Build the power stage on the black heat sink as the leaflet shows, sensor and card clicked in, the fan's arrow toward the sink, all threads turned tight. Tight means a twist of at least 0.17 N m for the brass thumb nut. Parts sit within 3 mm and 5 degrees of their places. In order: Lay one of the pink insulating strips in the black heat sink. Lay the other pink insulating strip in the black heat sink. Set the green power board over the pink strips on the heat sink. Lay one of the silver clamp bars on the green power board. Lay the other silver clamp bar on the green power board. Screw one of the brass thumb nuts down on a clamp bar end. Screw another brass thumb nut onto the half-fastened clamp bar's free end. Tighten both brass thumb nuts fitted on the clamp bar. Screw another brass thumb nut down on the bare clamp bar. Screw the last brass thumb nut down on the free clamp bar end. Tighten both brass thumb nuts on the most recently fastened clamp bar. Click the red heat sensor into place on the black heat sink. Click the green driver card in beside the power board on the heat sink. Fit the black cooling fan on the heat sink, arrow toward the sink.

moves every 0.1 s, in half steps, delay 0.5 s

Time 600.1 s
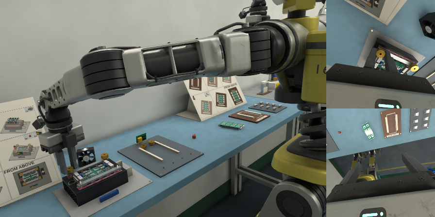C516 R601515519500600500575500566110e672468510 L426586415500600500558500581023e476511367

L500496500500494500500
L502476501500464500500
L506456507500428500500
L520456524500406500500
L535466543500396500500
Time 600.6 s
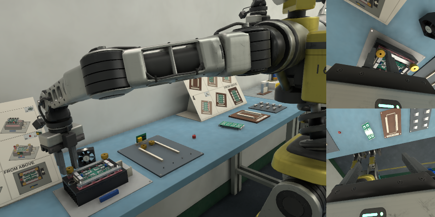C516 R601515519500600500575500566110e672468510 L426586415500600500558500581028e476511367

L543480551500390500500e496490509
L546488555500390500500e494488516
L546496557500390500500e494494520
L546498557500390500500e493498524
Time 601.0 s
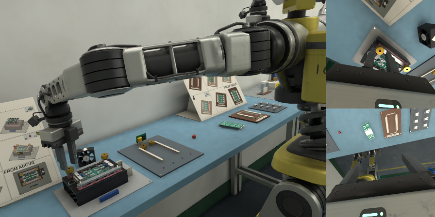C516 R601515519500600500575500566110e672468510 L427581415500600500534500594028e476509366

L546500555500388500500e494500526
L546500555502388500500e492498529
L546500555502390500500
L546500557500390500500
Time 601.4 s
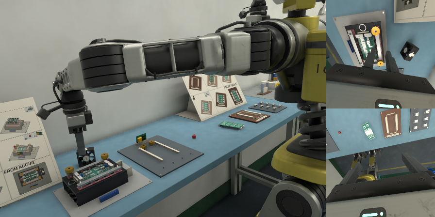C516 R601515519500600500575500566110e672468510 L437576427500600500446500584028e475507369

L548502556500390498500
L548500554502390500500e493496541
L546500555500390500500
L546500557500390500500
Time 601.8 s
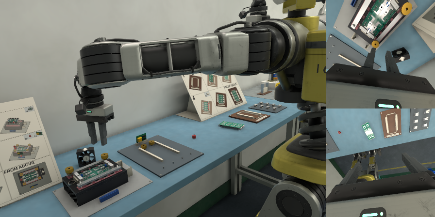C516 R601515519500600500575500566110e672467510 L447576440499600500401499516028e474507375

L546502557502388500500
L546504555502388500500e500500551
L546512553500390500500e503498555
L543518551500392500500
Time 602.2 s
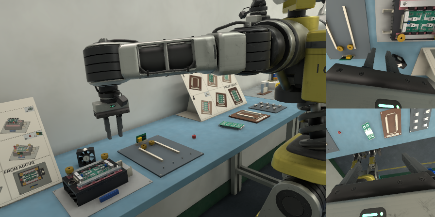C516 R601515519500600500575500566110e672467510 L458576452499600500422499438028e473507384

L537532545500394500500
L531544536502406500500
L517546521502442500500
L506540507
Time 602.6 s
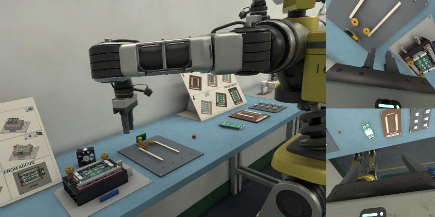C516 R601515519500600500575500566110e672468510 L468577464499600500494499400028e473507396

L500524502
hold
hold
hold
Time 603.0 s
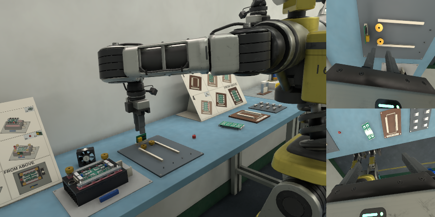C516 R601515519500600500575500566110e672468510 L476584473500600499562499422028e474512404

hold
L500518498500500500503
L500536498e503512503
L500540498e503512505
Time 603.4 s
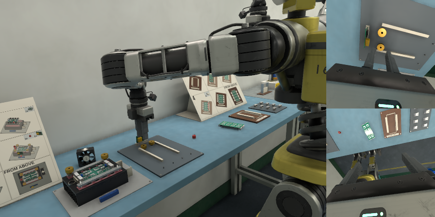C516 R601515519500600500575500566110e672468510 L476589474500600500565499424028e475514405

L500534500e503512505
L502524500
L500516500
L500510500
hold
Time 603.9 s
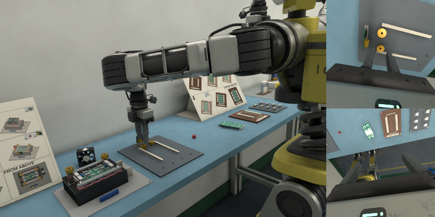C516 R601515519500600500575500566110e672468510 L476592473500600500565500424031e475515405

hold
hold
L500498500500500500480
hold
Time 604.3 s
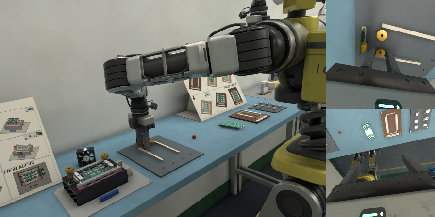C516 R601515519500600500575500566110e672468510 L476598473500600499565499424031e476518406

hold
hold
L498486500
L498462500
L496434493500496500500
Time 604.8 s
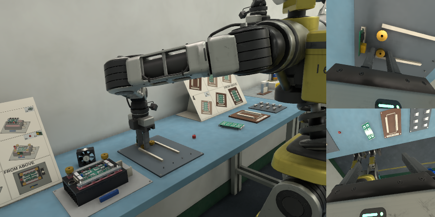C516 R601515519500600500575500566110e672468510 L476599473500600500565499424029e476518406

L491412480500490500500
L477416454500476500500e488458441
L461442421500460500500e489464418
L451468397500450500500
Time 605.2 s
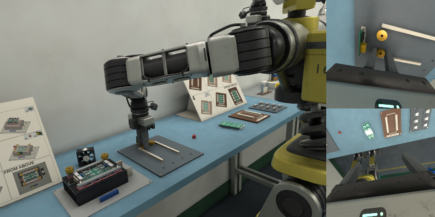C516 R601515519500600500575500566110e672468510 L476596473500600499565499424022e475516406

L446488387500446498500
L444496386498446499500
L444500386498446500500
L444500388498448500500
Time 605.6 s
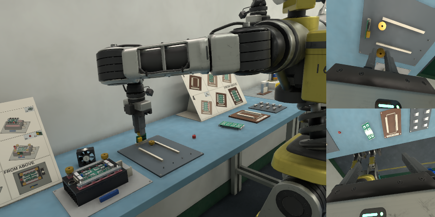C516 R601515519500600500575500566110e672468510 L472579466500600500575500433022e473507393

L444500388500448500500
L445502390500448500500
L448504393498448500500
L452506404498454500500
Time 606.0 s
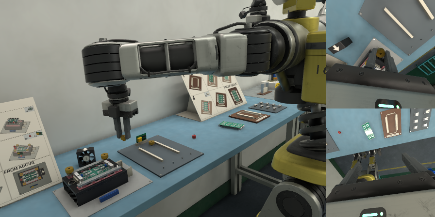C516 R601515519500600500575500566110e672468510 L460576441500600500595500469022e475507369

L461512421500462500500
L470520441500470500500
L481526463498478500500
L492522483498486500500
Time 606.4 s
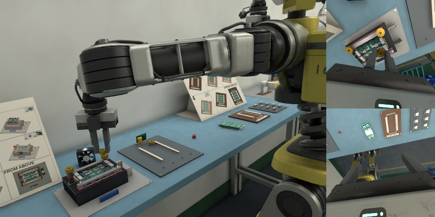C516 R601515519500600500575500566110e672468510 L448577417500600500600500509022e482508353

L497510495
hold
hold
hold
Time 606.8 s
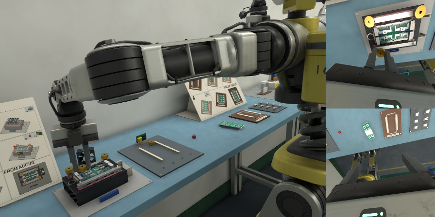C516 R601515519500600500575500566110e672468510 L440580401501600500593499535022e485508348

L502502500
L502506500
L500510500
L500510500
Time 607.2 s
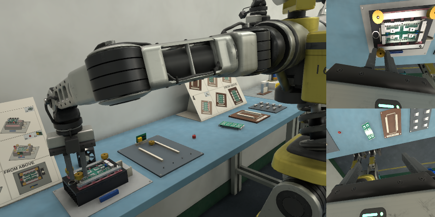C516 R601515519500600500575500566110e672468510 L439582399501600499592500539022e485508348

L500510500
L500510500502508501500
L500506502502548500500
L500502500500594500500e498496500
L500504500500614500500
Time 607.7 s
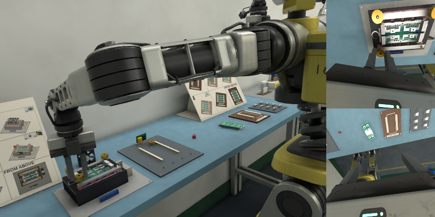C516 R601515519500600500575500566110e672468510 L439584399501600499592500539022e485509348

L500504500500618500500
L500504500500618500500
L500502500500618500500
L500502500500618500500
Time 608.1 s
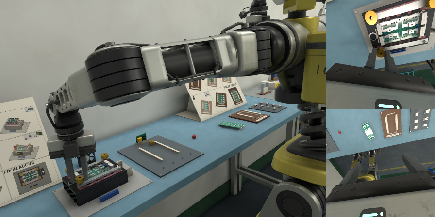C516 R601515519500600500575500566110e672468510 L439585399500600500600500504022e485509348

L500502500500618500500
L500502500500618500500
L500502500500618500500
L500502500500618500500
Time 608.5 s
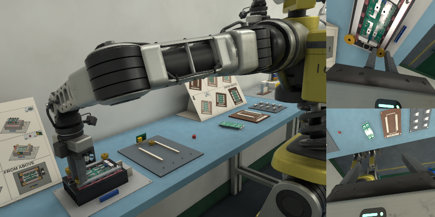C516 R601515519500600500575500566110e672467510 L439585399500600500566500424022e485509348

L500502500500620500500
Re500502500 L500502500500620500500e499494502
L500502500500618500500
L500502500500618500500
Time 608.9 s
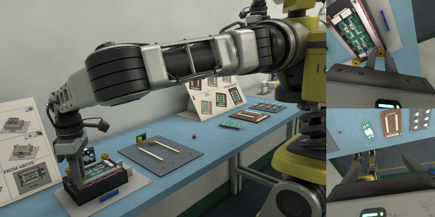C516 R601515519500600500575500566110e672467510 L439585399500600500482500402022e485509348

L500502500500618500500
L500502500500618500500
L500502500500618500500
L500502500500618500500
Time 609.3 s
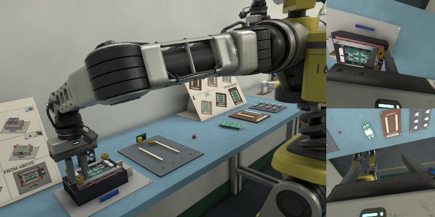C516 R601515519500600500575500566110e672468510 L439585399500600500417500444022e485508348

L500502500500618500500
L500502500500618500500
L500502500500618500500
L500502500500618500500
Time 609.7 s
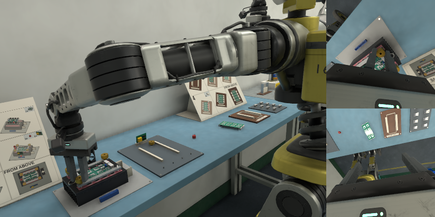C516 R601515519500600500575500566110e672468510 L439585399500600500408500540022e485508348

L500502500500618500500
L500502500500618500500e496496501
L500502500500610500500
L500502500500568500500
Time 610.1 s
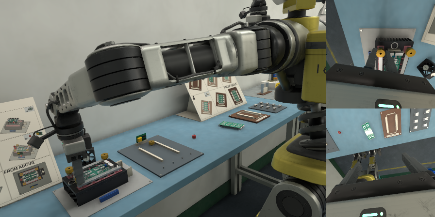C516 R601515519500600500575500566110e672468510 L439585399500600500474500597022e485509348

L500502500500524500500
hold
hold
L500502500500450500510
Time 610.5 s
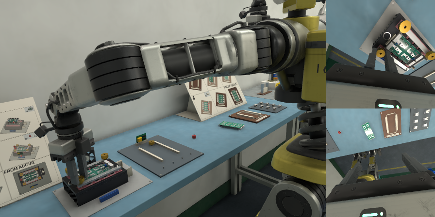C516 R601515519500600500575500566110e672467510 L439585399500600500549500587022e485509348

L500502500500400500508
L500500502500382500500
L500498500500382500500
L500498500500382500500
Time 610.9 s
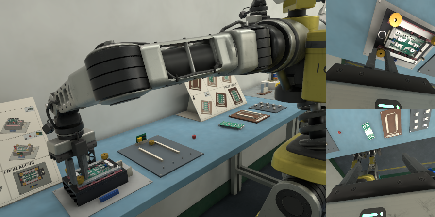C516 R601515519500600500575500566110e672467510 L439585399500600500566500575022e484508348

L500500500500382500500
L500500500500382500500
L500500500500382500500
L500500500500382500500
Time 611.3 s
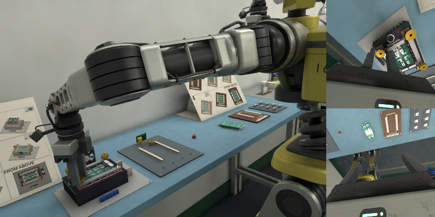C516 R601515519500600500575500566110e672467510 L439585400500600500490500600030e485509348

L498498500500382500500
Re500500498 L500500500500382500500e499494502
L500500500500382500500
L498498500500380500500
